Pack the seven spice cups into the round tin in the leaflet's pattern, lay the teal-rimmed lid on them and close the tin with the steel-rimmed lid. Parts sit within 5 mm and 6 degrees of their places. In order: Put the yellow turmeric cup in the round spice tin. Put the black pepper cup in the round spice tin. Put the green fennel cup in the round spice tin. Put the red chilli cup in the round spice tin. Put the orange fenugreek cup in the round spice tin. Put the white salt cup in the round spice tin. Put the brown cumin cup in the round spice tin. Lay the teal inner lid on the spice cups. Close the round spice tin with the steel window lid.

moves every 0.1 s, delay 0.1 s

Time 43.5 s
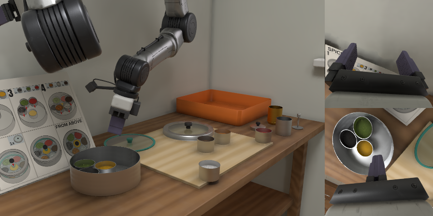C515 R469578479467594496500504600000e515507548 L401499483416527547545488588094e462507386

R551499525502507512500
R551499525504508509500
R550500526507510505500
R551501527509512501500
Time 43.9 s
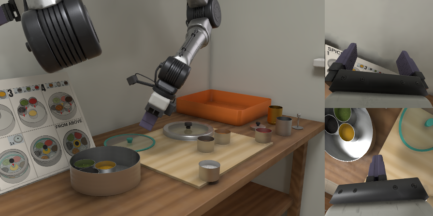C515 R491578490453588504510501599000e536497554 L401499483416527547545488588094e462507386

R551501527510513498500
R550500527511514495500
R548500525511514493500
R547500524511514491500e513491497
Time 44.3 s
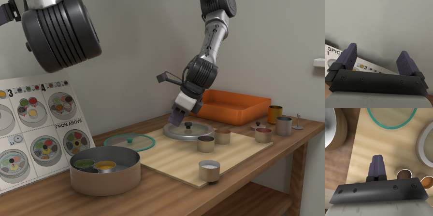C515 R512578501459588525529486595000e549490553 L401499483416527547545488588094e462506386

R548501524509515490500e511491499
R550502525508515490500
R553503525505514490500
R554503524502513491500
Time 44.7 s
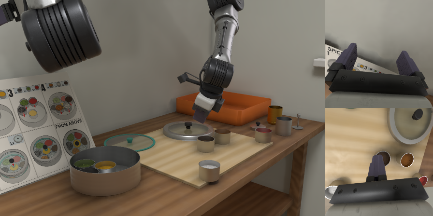C515 R532579512479588543545470584000e554485552 L401499483416527547545488588094e462506386

R554504525498511492500
R554505524495510494500
R553506523491508495500
R552507522488507496500
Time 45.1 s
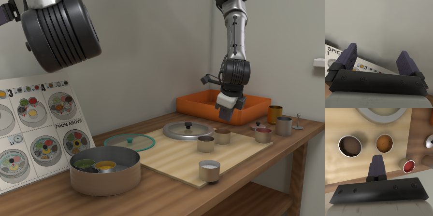C515 R555581522494591541554468578000e559478556 L401499483416527547545488588094e462506386

R551508521484506498500
R549509520482506500500
R548508519481505500500
R545507518482504500500
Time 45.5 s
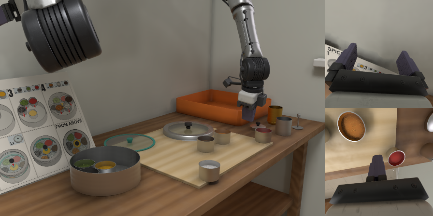C515 R576584531499598520561485578000e561470561 L401499483416527547545488588094e462506386

R536505514485503500500e500498503
R525504509489502499500
R512502505
hold
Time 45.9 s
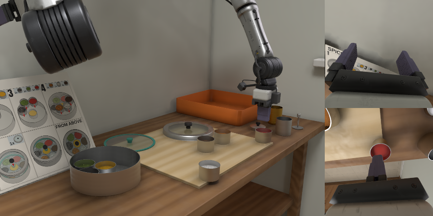C515 R590587537500600500563500577000e562468562 L401499483416527547545488588094e463507386

hold
hold
R500509500
R500518500
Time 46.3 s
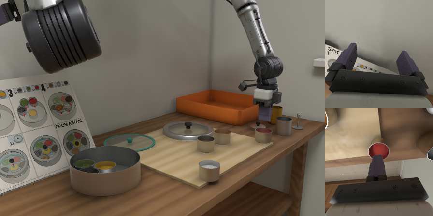C515 R590587537500600500563500577000e562468562 L401499483416527547545488588094e463507386

R499522499
R499520500500500500519
R500517500
R500514500
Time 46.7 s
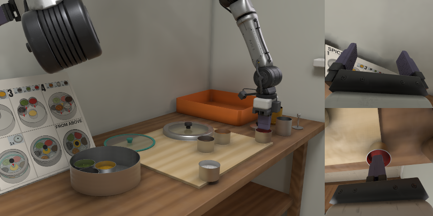C515 R590595537500600500563500577000e560475557 L401499483416527547545488588094e463507386

R500508500
hold
hold
hold
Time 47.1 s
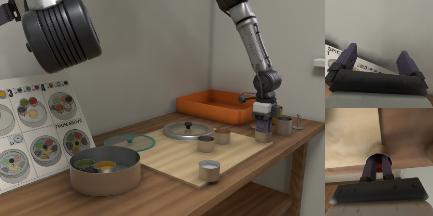C515 R590598537500600500563500577017e560478555 L401499483416527547545488588094e463507386

hold
R500499500
R500493500
R500485500
R501479501
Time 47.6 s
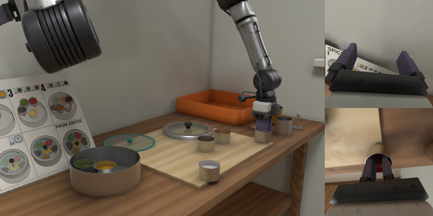C515 R590596536500600500563500577017e560477556 L401499483416527547545488588094e463507386

R501478500
R500486499
R500495499
hold
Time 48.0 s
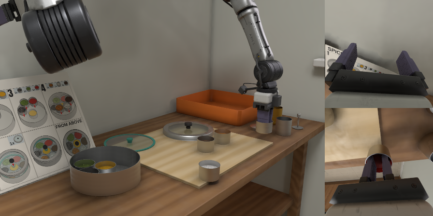C515 R590589537500600500563500577017e562470560 L401499483416527547545488588094e463507386

hold
hold
hold
R497489499
R492479497500499500500
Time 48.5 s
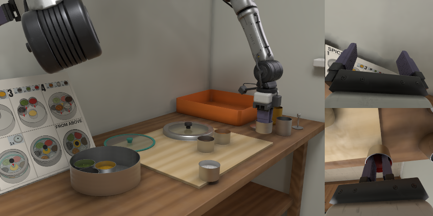C515 R590589536500600500563500577017e562470560 L401499483416527547545488588094e463507386

R479475492500497500500
R463479485500494500500
R452487480500493500500
R450494478500492500500
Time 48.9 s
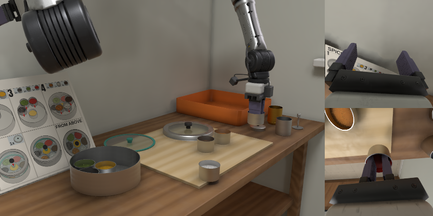C515 R579580532500600500559500581017e562462566 L401499483416527547545488588094e463507386

R449499477499491501500
R449500478499491501500e486513504
R449500479500492500500
R448500478500492500500
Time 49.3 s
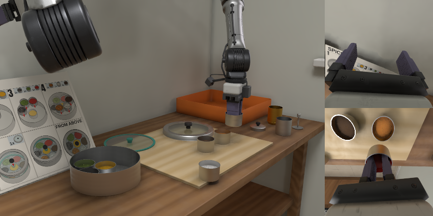C515 R558579522500600500549500587017e557464569 L401499483416527547545488588094e463506386

R448501477500492500500
R449500478500492500500
R449500478500492500500
R449500478500492500500
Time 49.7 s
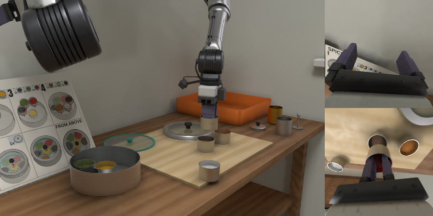C515 R536579513500600500538500592017e551473569 L401499483416527547545488588094e463506386

R448500478500492501500
R448500479500491501500
R449500478500492500500
R449500478500492500500
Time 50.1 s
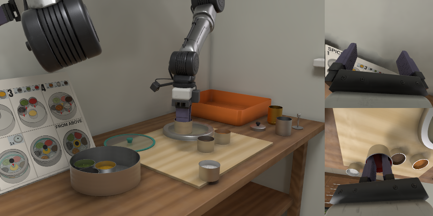C515 R515579504500600500526500597017e541484566 L401499483416527547545488588094e463506386

R448500478500492500500
R448500478500492500500e460527490
R448500478500492500500
R449500478500492500500
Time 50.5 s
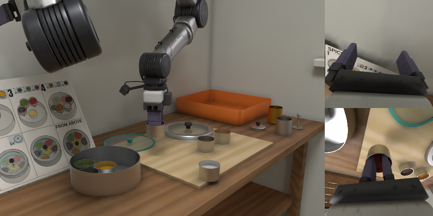C515 R493579494500600500515500599017e526496561 L401499483416527547545488588094e463506386

R450501478500493500500
R449503479500493500500
R449504479500494500500
R452505480500494500500
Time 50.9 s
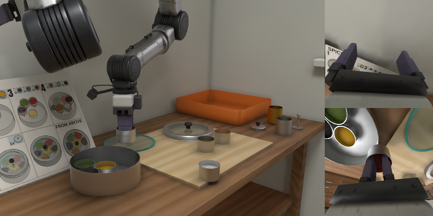C515 R471580485500600500504500600017e508505554 L401499483416527547545488588094e463506386

R463504483
R475503489500498501500
R488502495
hold
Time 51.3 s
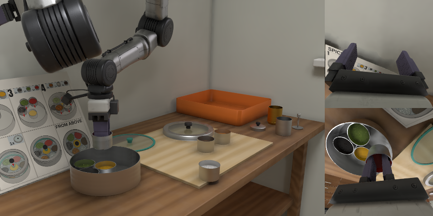C515 R457582479500600500499500600017e495509547 L401499483416527547545488588094e463506386

R500500500
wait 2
R501503500
R501506501
R501509501
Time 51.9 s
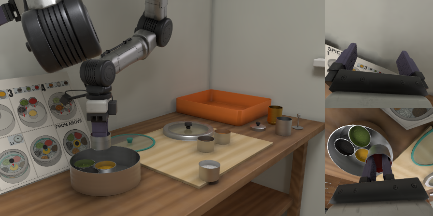C515 R457582478500600500499500600017e494509546 L401499483416527547545488588094e463506386

R500511501
R499512500
R499513501
R500514501
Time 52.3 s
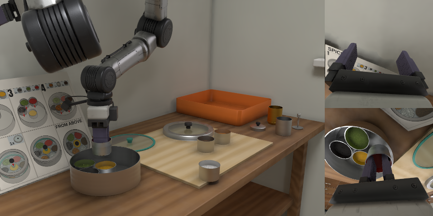C515 R457587479500600500499500600017e494510545 L401499483416527547545488588094e463506386

R500515500
R500516500
R500517500
R500515500
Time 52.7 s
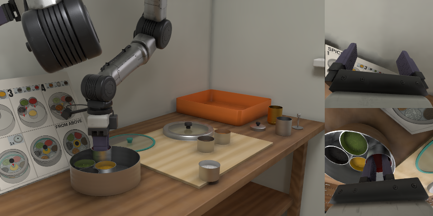C515 R457593479500600500499500600017e493511543 L401499483416527547545488588094e463506386

R500512500
R500508500
R500506500
hold
